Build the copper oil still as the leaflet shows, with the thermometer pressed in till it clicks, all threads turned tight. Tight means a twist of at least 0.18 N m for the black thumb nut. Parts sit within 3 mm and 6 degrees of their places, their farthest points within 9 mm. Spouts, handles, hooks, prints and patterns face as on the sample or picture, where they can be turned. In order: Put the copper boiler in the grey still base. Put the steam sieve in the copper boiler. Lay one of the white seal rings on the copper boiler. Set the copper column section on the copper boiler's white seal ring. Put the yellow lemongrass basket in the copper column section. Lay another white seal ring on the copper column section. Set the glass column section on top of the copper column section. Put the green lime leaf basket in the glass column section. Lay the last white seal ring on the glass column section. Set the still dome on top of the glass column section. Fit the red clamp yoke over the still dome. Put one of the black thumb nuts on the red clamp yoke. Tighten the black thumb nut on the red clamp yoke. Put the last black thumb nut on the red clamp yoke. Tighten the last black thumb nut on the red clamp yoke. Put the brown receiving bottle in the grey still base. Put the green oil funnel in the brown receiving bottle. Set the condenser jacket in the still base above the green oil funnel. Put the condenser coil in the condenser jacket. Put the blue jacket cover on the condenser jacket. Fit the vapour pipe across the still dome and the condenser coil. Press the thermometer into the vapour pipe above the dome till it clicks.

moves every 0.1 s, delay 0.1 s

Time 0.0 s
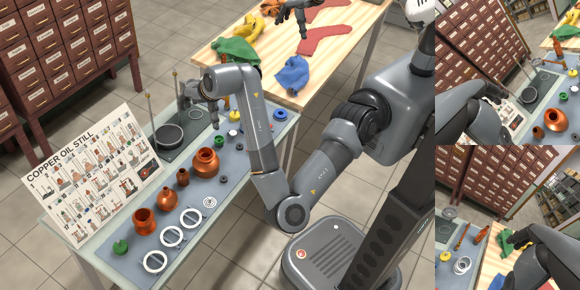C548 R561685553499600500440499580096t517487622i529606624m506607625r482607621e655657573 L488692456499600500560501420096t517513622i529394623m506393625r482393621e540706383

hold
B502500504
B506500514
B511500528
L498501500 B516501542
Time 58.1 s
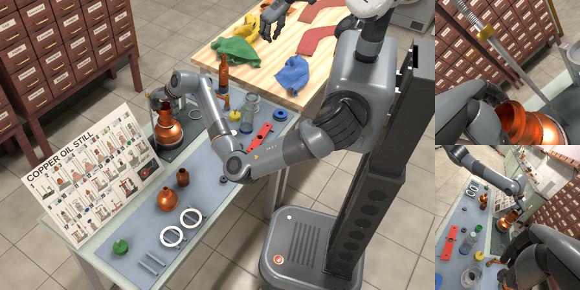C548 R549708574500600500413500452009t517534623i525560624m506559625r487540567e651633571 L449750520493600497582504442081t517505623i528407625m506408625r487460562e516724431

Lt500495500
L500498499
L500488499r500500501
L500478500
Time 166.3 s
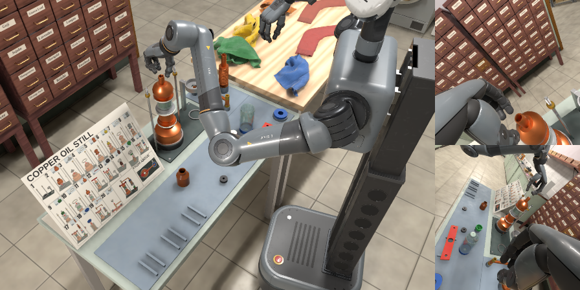C548 R549708574500600500413500452009t517534623i525560624m506559625r487540567e651633571 L455700512497600503582505442034t517478624i526428624m506427625r487460566e506707430

L532509467500499500500
L535524478500499500500
L536535487499498500500t500501500
L535540494
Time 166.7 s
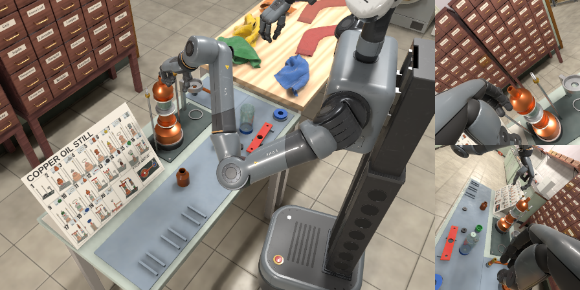C548 R549708574500600500413500451009t517534623i525560624m506559625r487540567e651633571 L470709501495600503583506444040t517481624i526425624m506425625r487460566e514719418

L534541499500499500500
L533542501
L533542502500499500500
L534541503
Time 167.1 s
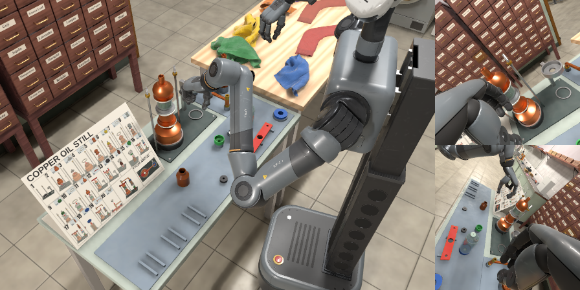C548 R549708574500600500413500452009t517534623i525560624m506559625r487540567e651633571 L484728501495600503584506445041t517482624i526424624m506425625r487460566e524730412

L536539505500499500500
L536537506500498501500
L537536507
L539535509500499500500e517512497
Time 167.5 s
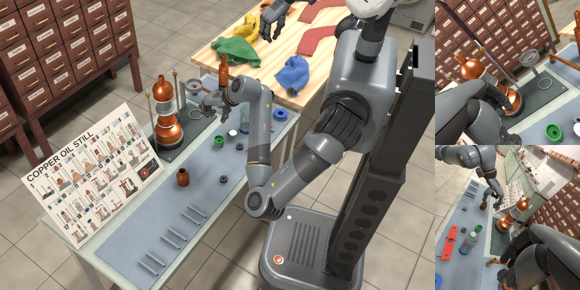C548 R549708574500600500413500452009t517534623i525560624m506559625r487540567e651633571 L500745504493600503585507447041t517482624i526424624m506425625r487460566e534737408

L541533510500499500500
L541530511500499500500
L543528513500499500500
L544526514500499500500
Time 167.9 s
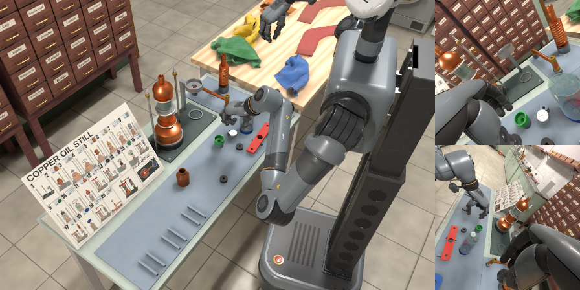C548 R549708574500600500413500452009t517534623i525560624m506559625r487540567e651633571 L519759509493600503586508449041t517482624i526424624m506425625r487460566e542743410

L543525514500499500500
L543526515500499500500e516510514
L540528515500499500500e515509515
L535529515500499500500e515508514
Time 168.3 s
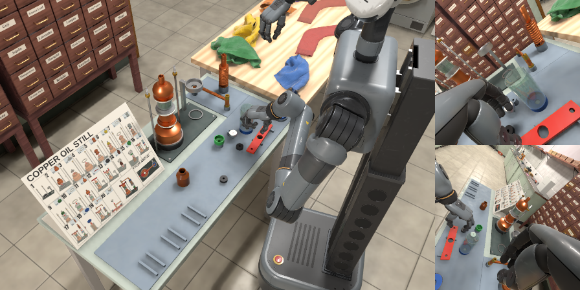C548 R549708574500600500413500452009t517534623i525560624m506559625r487540567e651633571 L535769515492600503586509450041t517482624i526424624m506425625r487460566e547747414

L519526512e509505509
L502521508
L496513504
L497505501
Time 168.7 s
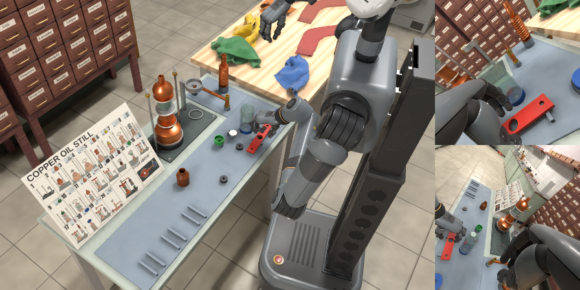C548 R549708574500600500413500452009t517534623i525560624m506559625r487540567e651633571 L542780520492600503587509451041t517482624i526424624m506425625r487460566e552749419

hold
hold
hold
L499500500
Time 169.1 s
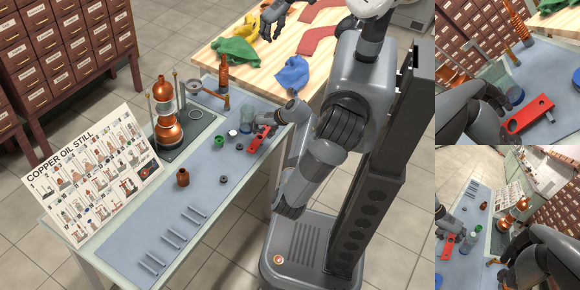C548 R549708574500600500413500452009t517534623i525560624m506559625r487540567e651633571 L542780520492600503587508451041t517482624i526424624m506425625r487460566e552749419

hold
hold
L497506501
L494512503
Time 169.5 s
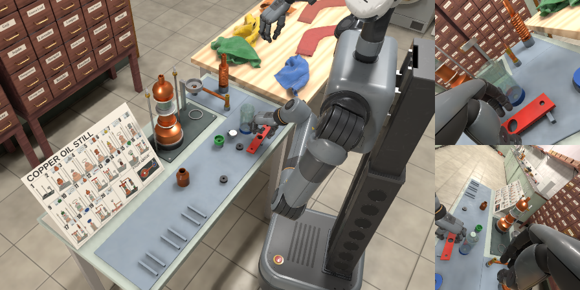C548 R549708574500600500413500452009t517534623i525560624m506559625r487540567e651633571 L541781521492600503587508451041t517482624i526424624m506425625r487460566e551749419

L495513502
L498512501
L500508500
hold
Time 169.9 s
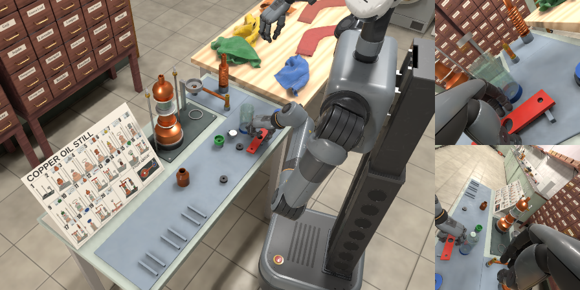C548 R549708574500600500413500452009t517534623i525560624m506559625r487540567e651633571 L539786521492600503587508451041t517482624i526424624m506425625r487460566e552749418

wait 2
Lt500494500i500504500m500505500
hold
Li500504500m500505500
Lt500500499i500504501m500499500
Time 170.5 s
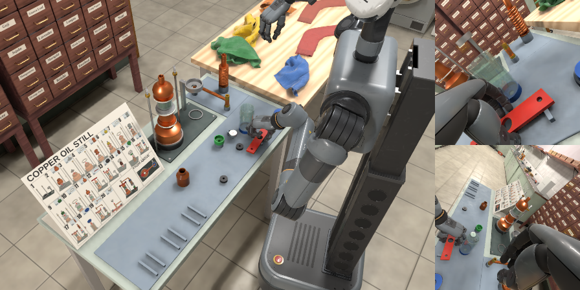C548 R549708574500600500413500452009t517534623i525560624m506559625r487540567e651633571 L539786521492600503587508451034t517478624i526428624m506427625r487460566e552749418

Lt500501500i500504501
Lt500500499i500499500m500501500
Lt501493499i500502499m500505499
Lt501490498i500503498m500507498r500500497
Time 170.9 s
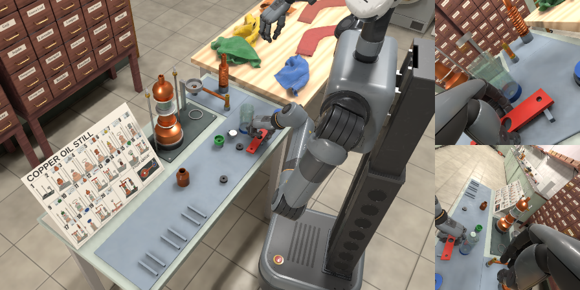C548 R549708574500600500413500452009t517534623i525560624m506559625r487540567e651633571 L540786521492600503586509451033t517478623i526429625m506426625r487460566e552749418

Li500504499
Lt501491499i500505499r500500497
Lt501489498i500506499m500505499r500500497
Lt501487497i499507498m500506498r500500497
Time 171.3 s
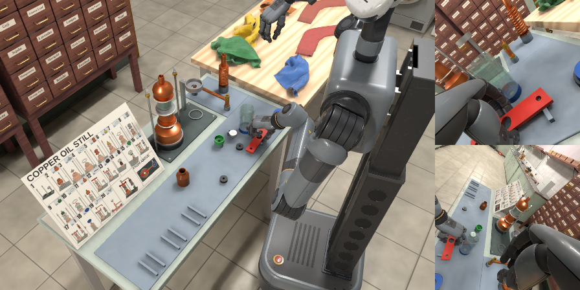C548 R549708574500600500413500452009t517534623i525560624m506559625r487540567e651633571 L540786521492600503586509450029t517475623i526429624m506429624r487460563e552749418

Lt501486496i499508498m500507498
L501493498t502483495i499510498m500509498r500500497
L504481495m500508498e498499499
L498477486t502485496i499509498r500499497e495496489
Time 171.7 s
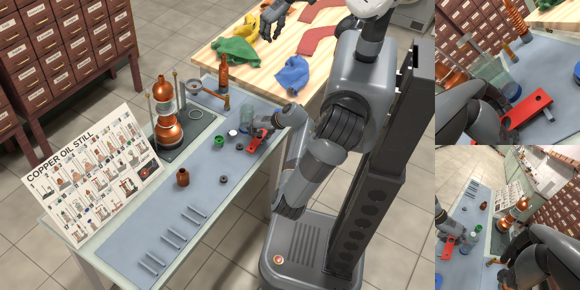C548 R549708574500600500413500452009t517534623i525560624m506559625r487540567e651633571 L540785521492600503586508450028t517474623i526430624m506429624r487460560e552749418

L484485473t501488498i499507499m500506499e492491472
L471493465500501500500t501486497i499508498m500507498e489486461
L464495465t502484496i499509498m500508498r500499499e488482459
L463489470500501500500t502482495i499510498m500508497e487481466
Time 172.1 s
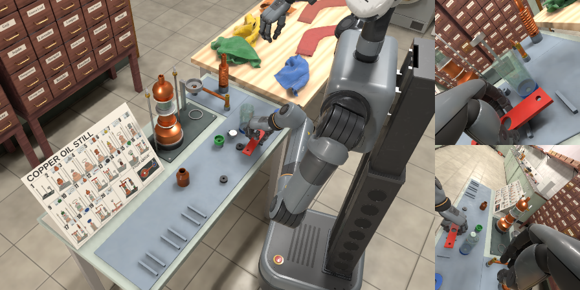C548 R549708574500600500413500451009t517534623i525560624m506559625r487540567e651633571 L532778509492600503586509450028t516474623i526430624m506430625r487459557e547743403

L463478477r500498499e485481475
L464468483500501500500e483482483
L466463487e482482488
L468462490499501500500
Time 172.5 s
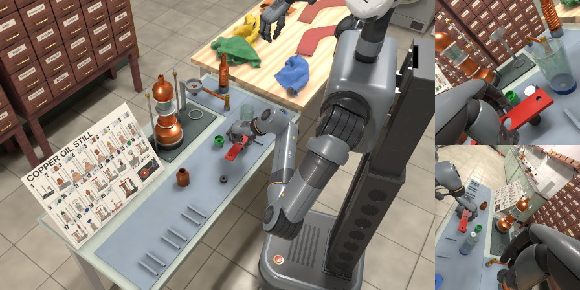C548 R549708574500600500413500452009t517534623i525560624m506559625r487540567e651634571 L516767499492600504585508448028t516474623i526430625m506430624r486457556e540735394

L468460491
L469459493
L470458494500501501500
L471458495e480481500
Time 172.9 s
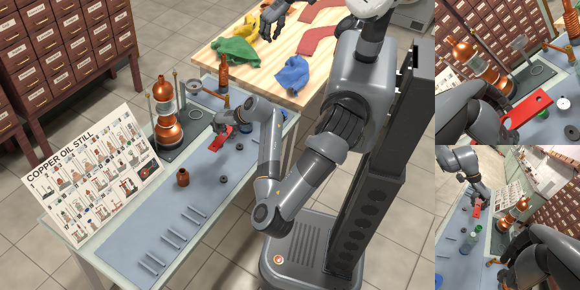C548 R549708574500600500413500452009t517534623i525560624m506559625r487540567e651633571 L503752495493600503585508448028t516474623i526430625m506430624r486457556e534730393

L471458496500501500500
L470457497
L470458497500501500500
L471458499
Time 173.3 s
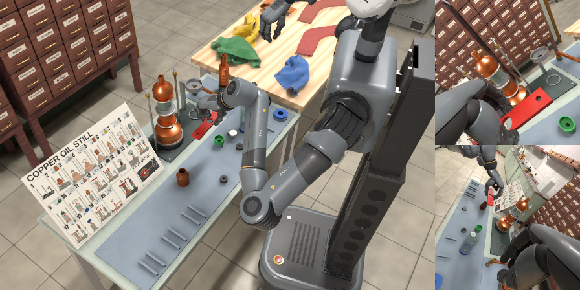C548 R549708574500600500413500452009t517534623i525560624m506559625r487540567e651633571 L489730493493600503584508446028t516474623i526430625m506430624r486457556e523720396

L470458501500501500500
L469459503
L468460506500501501500
L467463511500501501500
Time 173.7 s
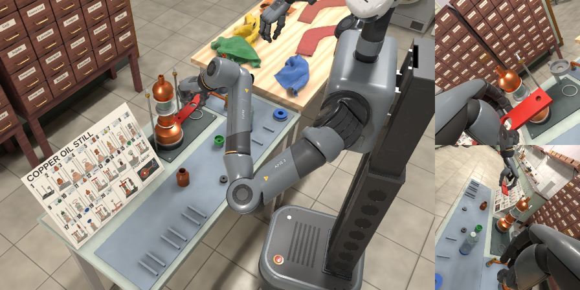C548 R549708574500600500413500452009t517534623i525560624m506559625r487540567e651633571 L475712494493600503583508445028t516474623i526430625m506430624r486457556e514711403

L466466518500501500500
L468475527500501500500
L471487536500501501500
L475499542
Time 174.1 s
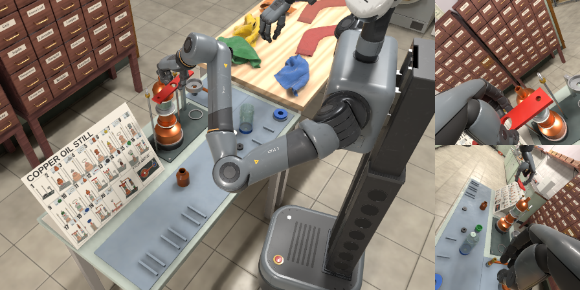C548 R549708574500600500413500452009t517534623i525560624m506559625r487540567e651633571 L461699503494600503582507443028t516474623i526430625m506430624r486457556e505702417

L478506544
L483511536
L490516521
L496514509
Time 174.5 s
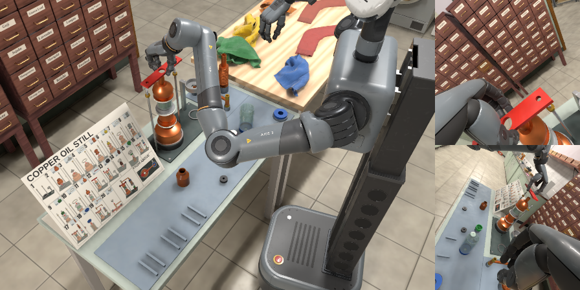C548 R549708574500600500413500452009t517534623i525560624m506559625r487540567e651633571 L452702520493600503582507443028t516474623i526430625m506430624r486457556e503699429

L499509502
L500503500
Lt503481494m500507498
hold
